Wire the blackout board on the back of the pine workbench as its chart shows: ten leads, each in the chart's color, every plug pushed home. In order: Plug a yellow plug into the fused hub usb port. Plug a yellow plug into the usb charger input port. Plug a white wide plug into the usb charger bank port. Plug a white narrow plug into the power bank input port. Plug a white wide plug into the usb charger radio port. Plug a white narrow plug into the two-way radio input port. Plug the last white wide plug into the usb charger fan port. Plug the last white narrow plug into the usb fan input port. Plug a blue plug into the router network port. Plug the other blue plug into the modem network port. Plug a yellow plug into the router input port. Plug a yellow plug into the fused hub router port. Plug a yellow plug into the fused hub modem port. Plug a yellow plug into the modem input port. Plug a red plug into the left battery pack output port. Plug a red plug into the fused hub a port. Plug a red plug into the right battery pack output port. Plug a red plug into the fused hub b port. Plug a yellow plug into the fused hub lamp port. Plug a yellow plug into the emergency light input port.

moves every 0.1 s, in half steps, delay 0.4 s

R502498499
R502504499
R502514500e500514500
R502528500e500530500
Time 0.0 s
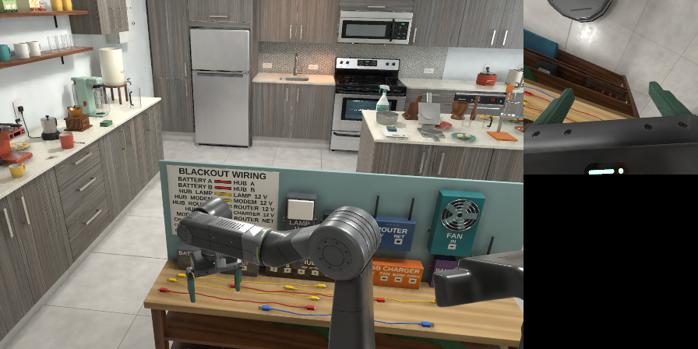C523 R471676455500600500408500462110e537593394

R502540500e500540500
R500550498e498542501
R500550498e498542501
R502542500e500542500
R502538500e502542500
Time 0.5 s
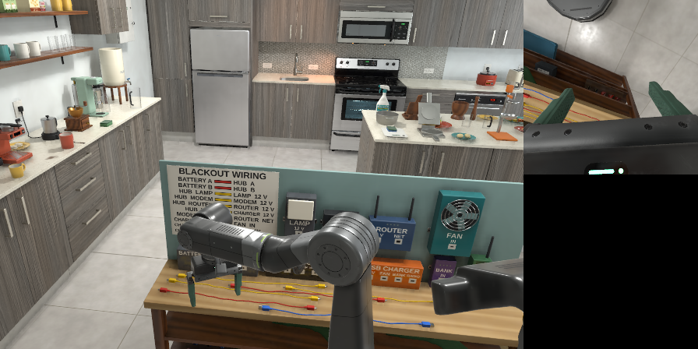C523 R472680455500600500408500462110e537596395

R502538499e500542500
R502540499e500542500
R502542500e500542500
R502542500e500542500
R500540498e500542500
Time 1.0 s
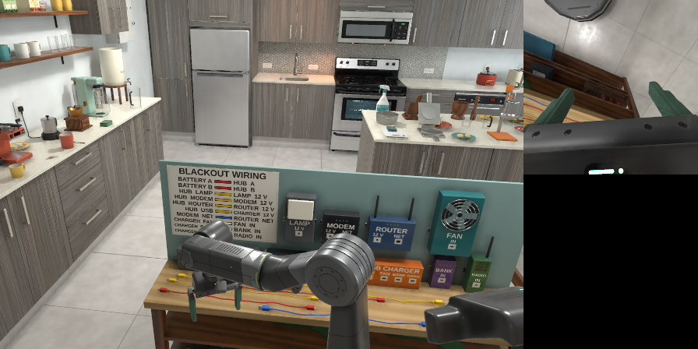C523 R471694455500600500408500462110e537610395

R500538498e500542498
R502534500e502542499
R502524500e502538499
R502510499
R502502499
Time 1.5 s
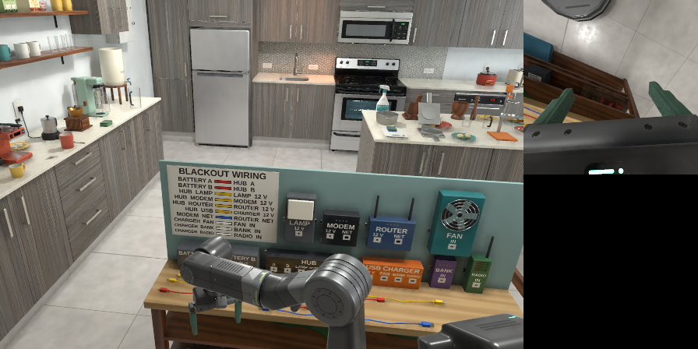C523 R471704455500600500408500462110e537619395

hold
hold
hold
R509502512502496500460
R521506532505490503460
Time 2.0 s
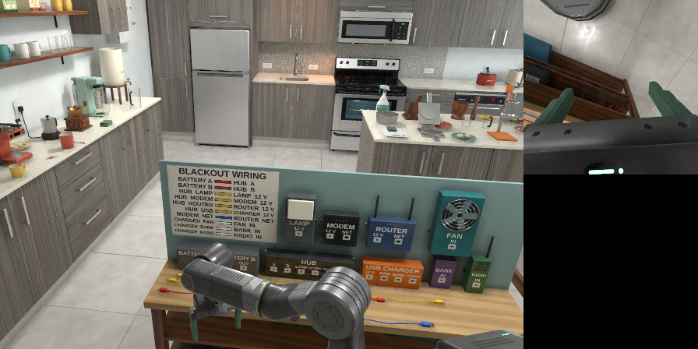C523 R472708455500600500408500462110e537626394

R538512556507482504460
R552514576511476507500
R559518590513472507460
R563518593515472508460
R562518595514470509472
R562516595514470509500
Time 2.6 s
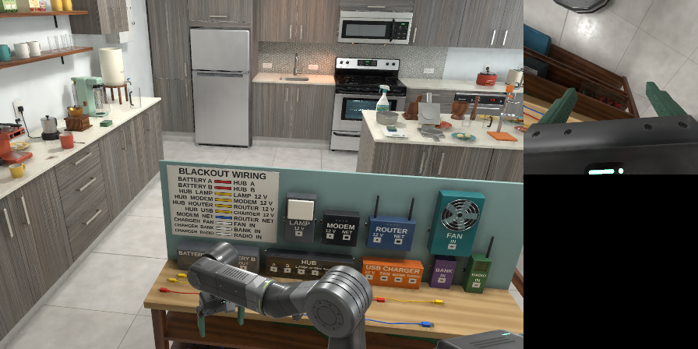C523 R477710464498600504412500453080e539626396

R562516595512470509500
R562518595512470511500
R560518594511470513500
R561516592511470513500
R561516592511470513500
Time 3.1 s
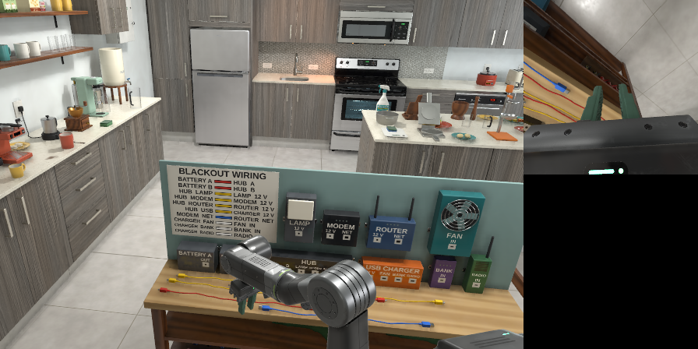C523 R493715489487598513428500431023e540627405

R561516590509470512500
R561516590509470512500
R560518588507470514500
R557522583507472514500
R552526576505474514500
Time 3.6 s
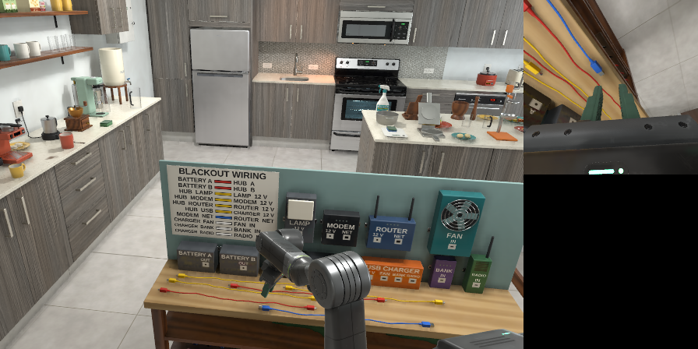C523 R508720512473595516448499415023e542631418

R543530563506476512500
R535534551504480509500
R525528535503486507500
R515518522503490505500
R506508510
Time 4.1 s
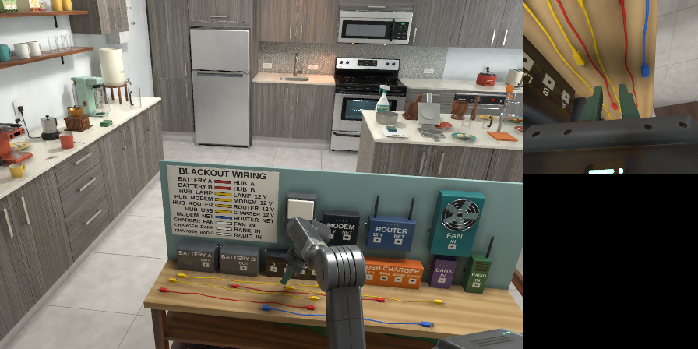C523 R524726537456589511474499403023e548644444

hold
R499498498500500500500
hold
hold
hold
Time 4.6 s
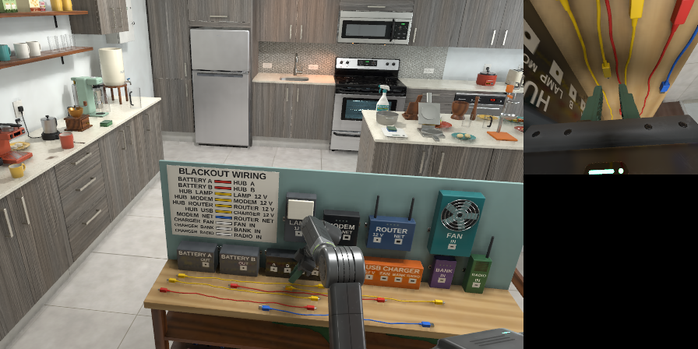C523 R529732545451587508484500401023e551649452

hold
R499496496
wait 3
R498512501500498500500
R495528503500496500500
R493540504500494500500
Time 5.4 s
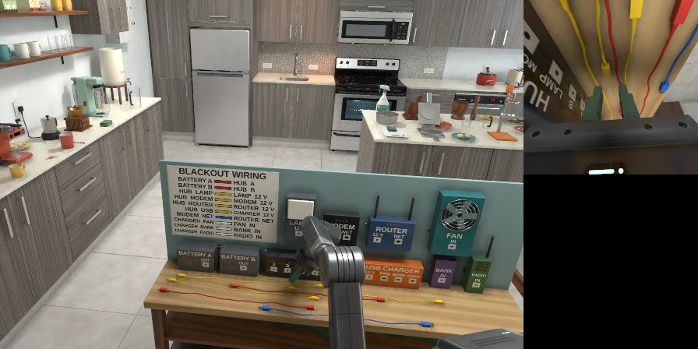C523 R529732544451587508484500401023e551649452

R493544504500494500500
R495534503
R498522500
hold
hold
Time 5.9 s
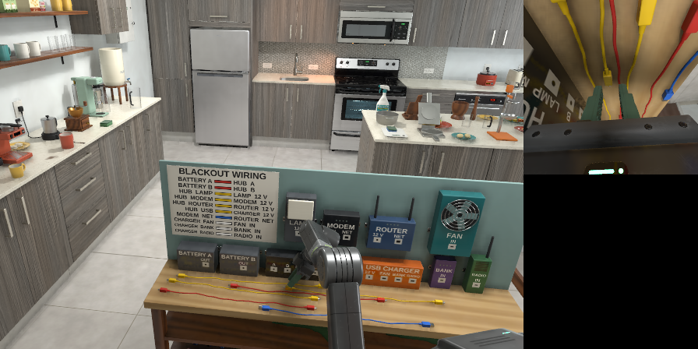C523 R528740546450587506488500401023e550653456

R500498498
R500498498500500500477
hold
hold
hold
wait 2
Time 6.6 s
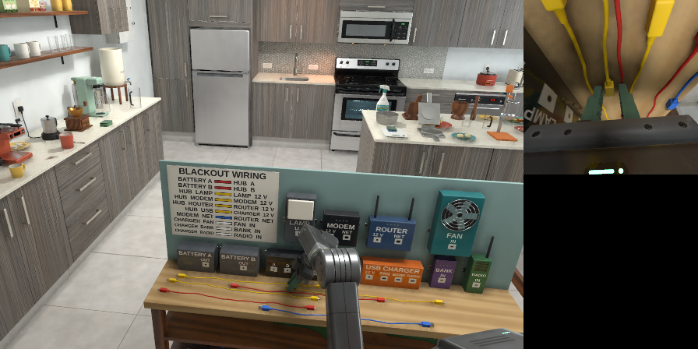C523 R528743546450587505489500401023e550654457

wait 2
R499488496
R499476494
R501456488500502500500
R504446484500506500500
R516448483500518500500
R529458482500530500500
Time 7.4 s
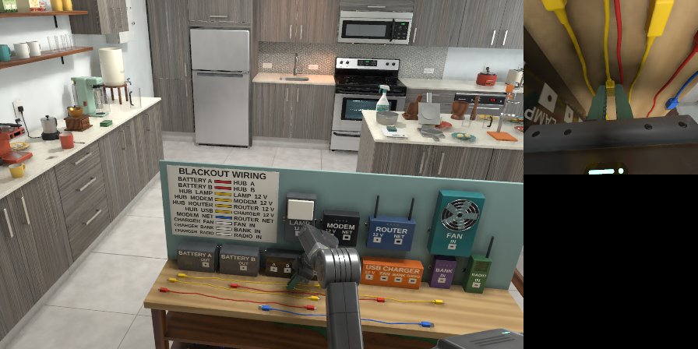C523 R528742546450587505489500401012e550654457

R541468483500542500500
R547476482500550500500
R554482482500552500500
R554482480500554498500
R555484482500554498500
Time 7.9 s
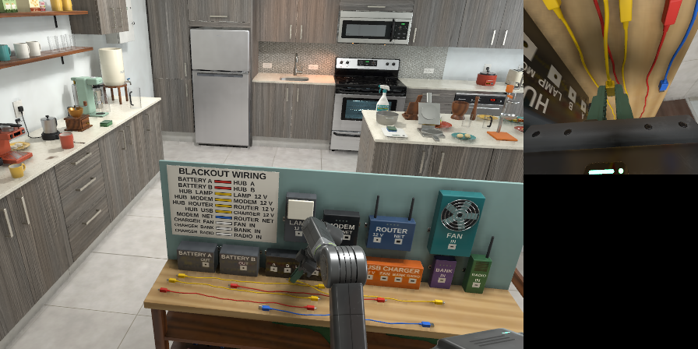C523 R532730542452586514472500404012e553644445

R555488482500554500500
R558494489500554500500
R561498494500554498500
R563504496500554498500
R563506496500554500500
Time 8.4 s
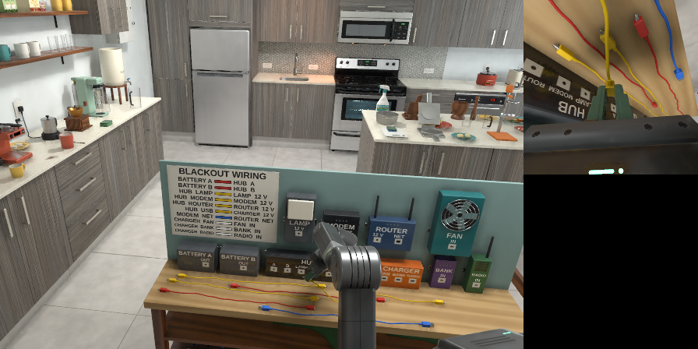C523 R547725538464587535430500429012e555635432

R564508497500554500500
R564510498500554498500
R560512500500550498500
R551518504500544500500
R538526515500530500500
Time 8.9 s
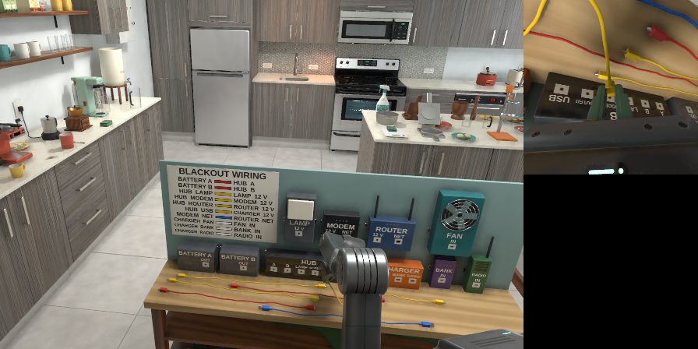C523 R563726537485587548404499472012e556633427

R524530522500518500500
R512522521
R503512515
hold
R500500500
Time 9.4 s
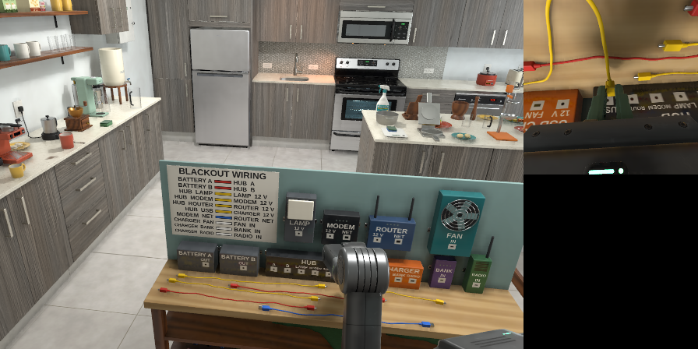C523 R576731538503587550400499507012e557635430

R499498498
hold
hold
hold
R504496511502500499500
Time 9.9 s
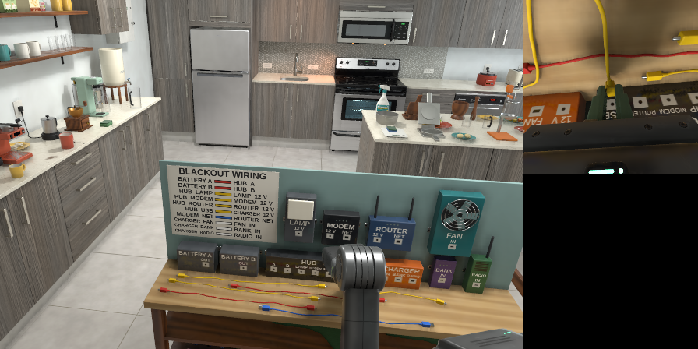C523 R578734542505587550401499511012e557637435

R504496526504500499500
R505498530
R504498526
R502498519502500499500
R500498516
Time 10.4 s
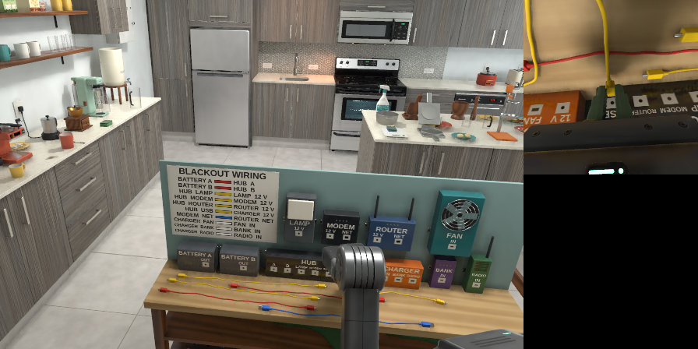C523 R578734545505586551401500511012e557638436

R500498516
R503500515
R502500517502500500500
R502500519
R502502517
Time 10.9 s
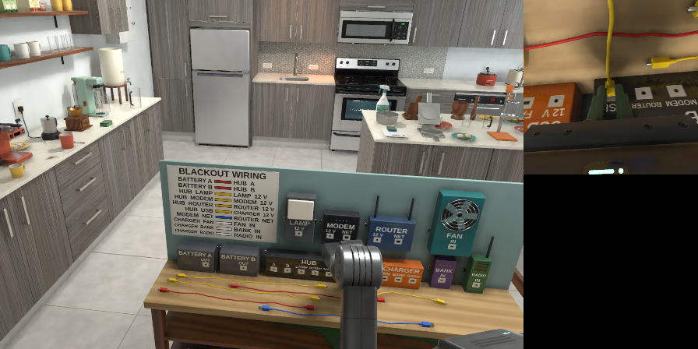C523 R579734550506586551401500511012e558640440

hold
hold
R501500504
R500498502502500500513
hold
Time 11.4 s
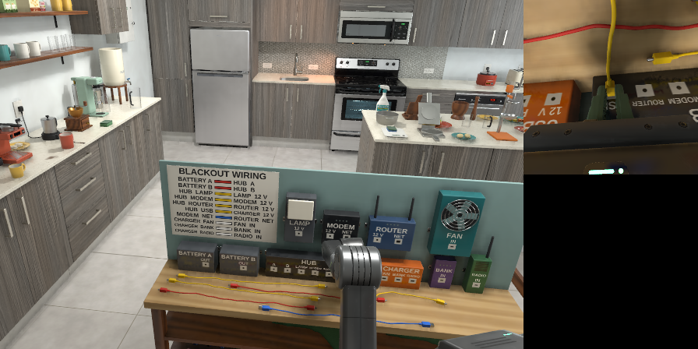C523 R579734552505586551401500511012e558642442

hold
R500498502
hold
hold
hold
hold
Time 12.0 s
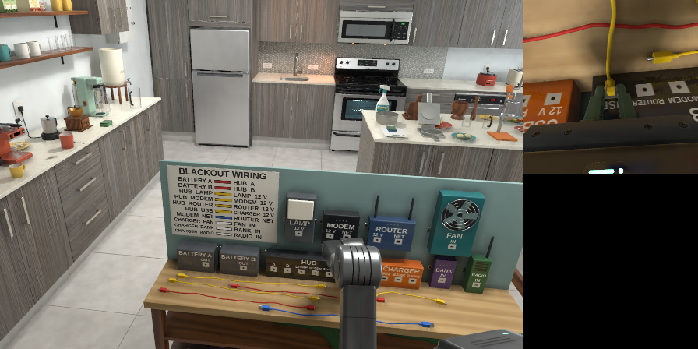C523 R579734553505586551401500511025e558642442

R498486489502500500505
R500474484
R506458473500506498500
R518454467498512500500
R542462469500524500500
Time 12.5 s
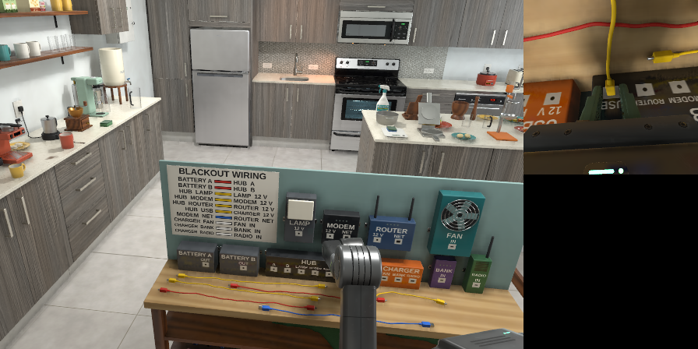C523 R579734553505586551401500511025e558642442

R570478473500538500500
R587490477498548500500
R597496479498552500500
R601500480500554500500
R601500480500556498500
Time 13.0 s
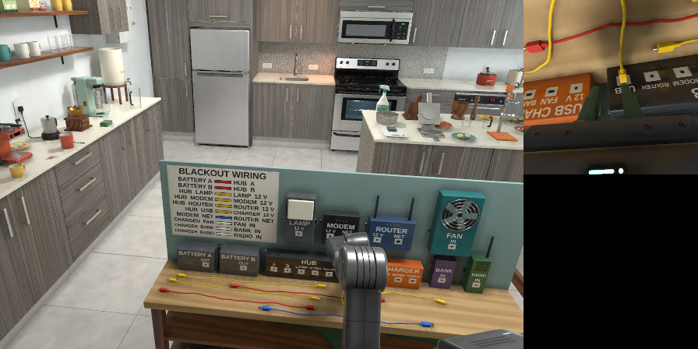C523 R585725546512585551403500524030e558637435

R602500478500556498500
R600500478500554500500
R598500478500554500500
R598500478498556500500
R598500478498556500500
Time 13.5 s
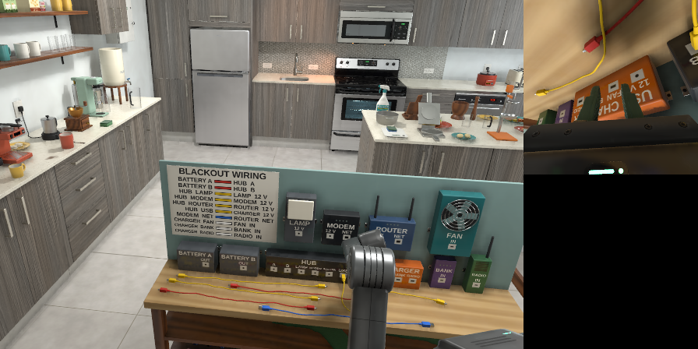C523 R615725541536586536429500571030e565640439

R596502477500554500500
R590508476500552498500
R583516478500550498500
R574526480500548500500
R561530483500542500500
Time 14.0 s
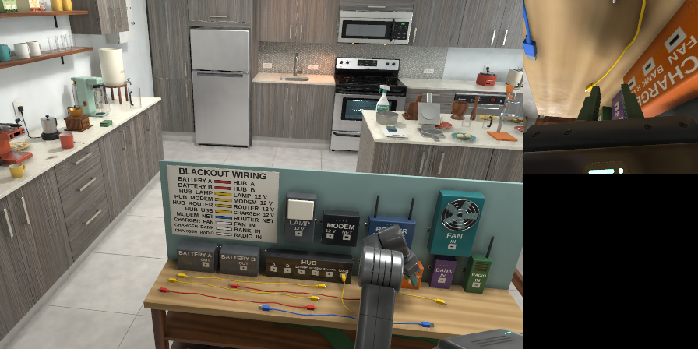C523 R639725536548587516468500595030e573646446

R542526487500532500500
R527518490500520498500
R512508494
R503500497500502500500
hold
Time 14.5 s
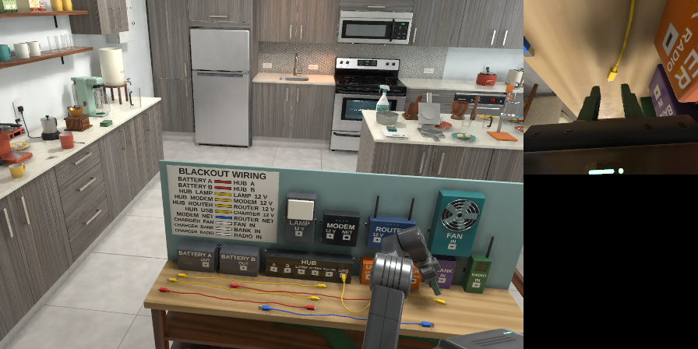C523 R660732531549587493514500599030e586660458

hold
R502506499498496491503
R506514499498490483500
R510524502498486475500
R512530503498484473500
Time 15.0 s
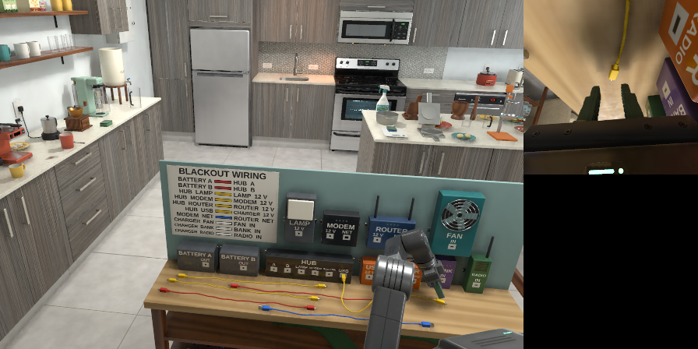C523 R661733530549586491518500598030e587662459

R508532502499488479500
R502526499
R500520498501498496500
R500514498
R499506498500500500500
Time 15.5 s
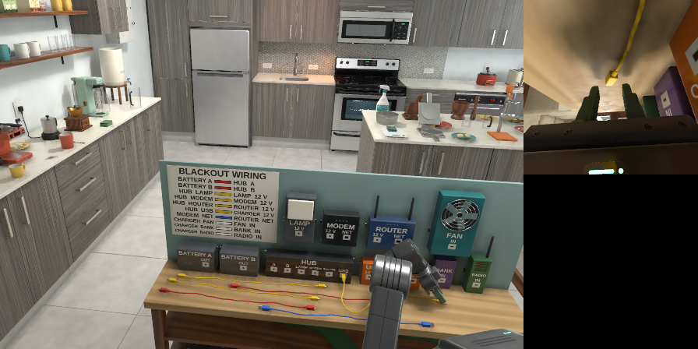C523 R664740531566575495507500600033e585662460

R499500498
hold
R499500498500500500467
hold
hold
hold
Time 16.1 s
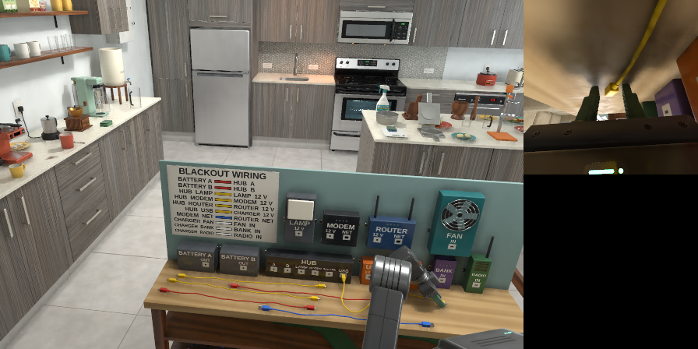C523 R664744531567574496506500600033e585663460

hold
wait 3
R499490494
R498478491
R497458487500498500500
R491446486500494500500
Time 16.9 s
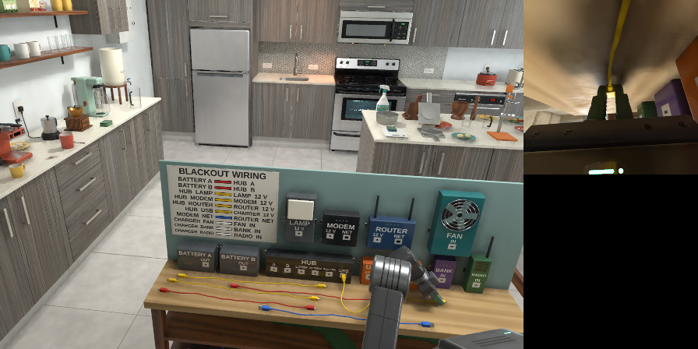C523 R664744532567574496506500600012e585663460

R477444484500484500500
R460456487500472500500
R445468489500460500500
R432476490500452502500
R426480491500448502500
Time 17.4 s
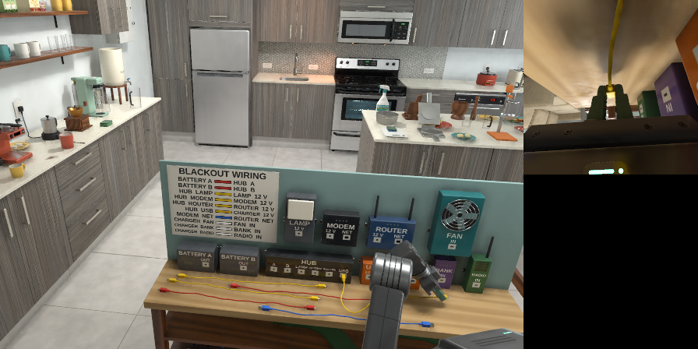C523 R663735529567574498503500600012e584658457

R426482491501448502500
R426484493501448502500
R425486495500446500500
R424492501500446500500
R422498507500448502500
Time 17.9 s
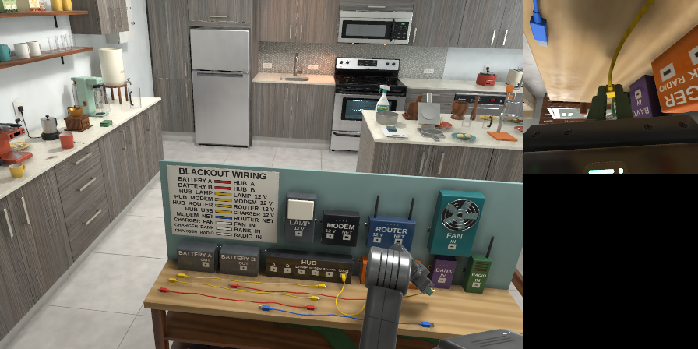C523 R646728527562574524463501593012e576643441

R421502512500448502500
R418506516500446500500
R418508516500446500500
R420510516500446500500
R426514518500450500500
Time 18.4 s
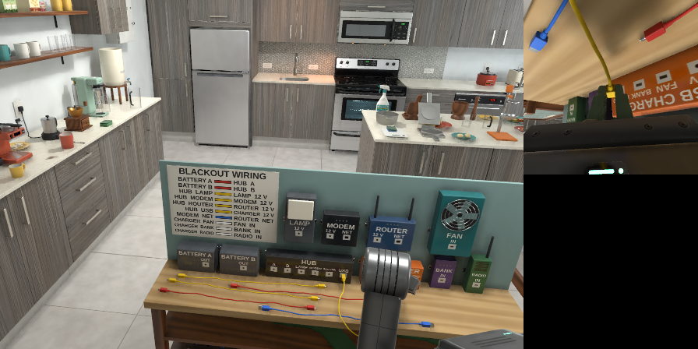C523 R624726528540575553420500560012e568634427

R436518520500458502500
R455526525500470502500
R477528529500482500500
R492522525
R498512516
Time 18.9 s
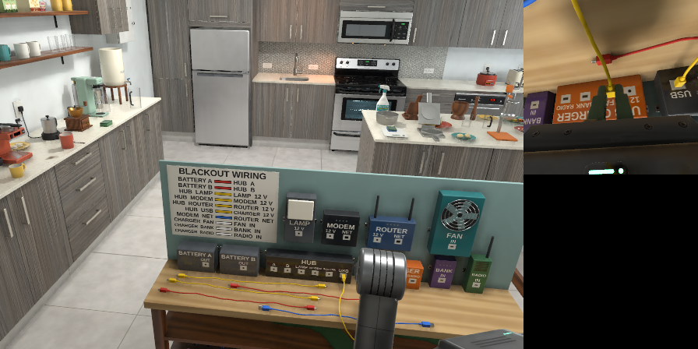C523 R604730533513575565402500519012e566633425

hold
hold
hold
R499498498
R500498502
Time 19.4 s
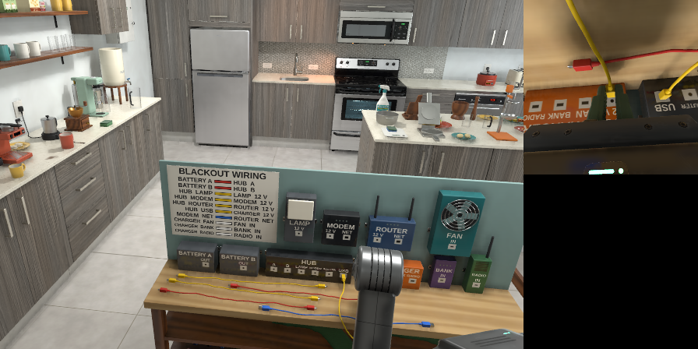C523 R602735539508575566401500511012e567636432

R501498515498500500500
R503498530
R505498532498500500500
R504498526
R501498521
R500498518
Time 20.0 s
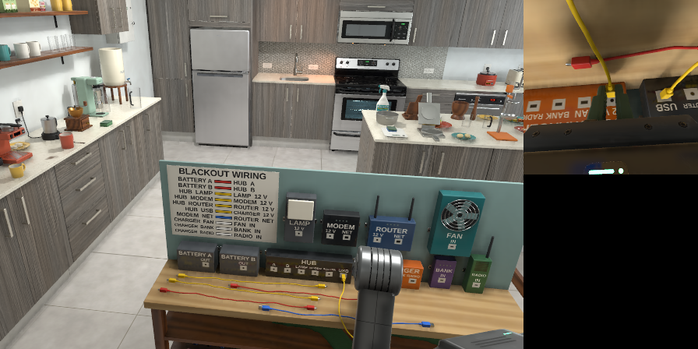C523 R602735541508575565401500511012e567637433

R501498515
R501498513
R501500515
R500500516
R501502515
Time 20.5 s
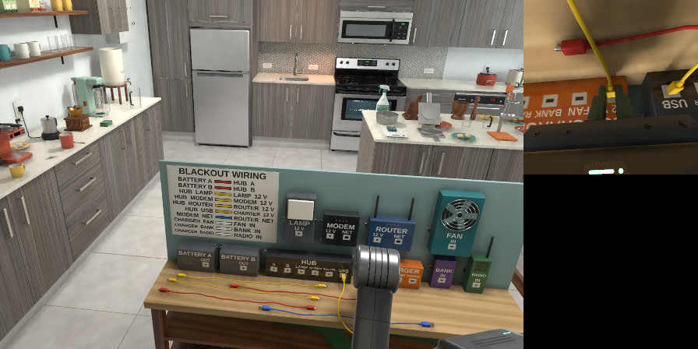C523 R603735548508576565401500511012e567640438

R501502513502500500500
hold
hold
R500500502
R500500502500500500513
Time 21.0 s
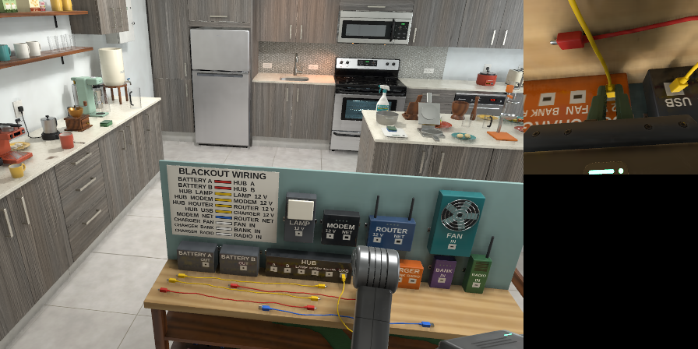C523 R603735550508576565401500511012e568641440

hold
hold
hold
R499498498
hold
hold
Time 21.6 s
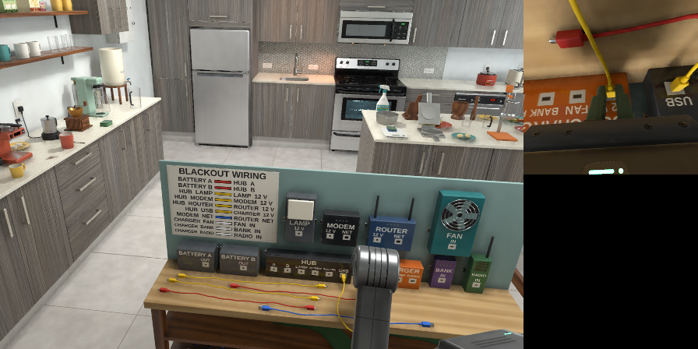C523 R603735551507576564401500511025e568641441

hold
R498488489
R497476479
R490460463
R483450451500504500500
R468444441498508500500
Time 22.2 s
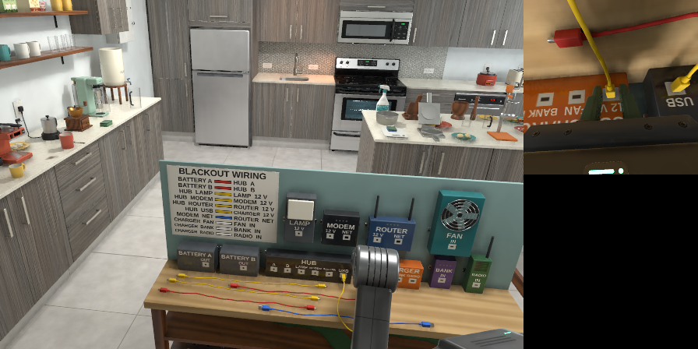C523 R603736551507576564401500511025e568641441

R455446436496512501500
R442448433494514501500
R436450430494516501500
R434450429496518501500
R434450429496518501500
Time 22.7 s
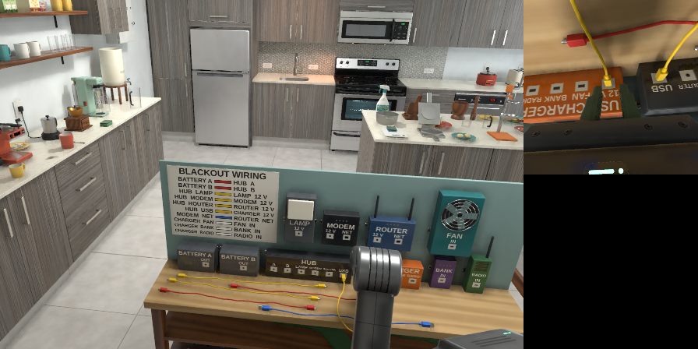C523 R599725541509576564401500514025e564634428

R434452429493518503500
R434452429493518503500
R434452431493518503500
R434450431493518503500
R434452431493518504500
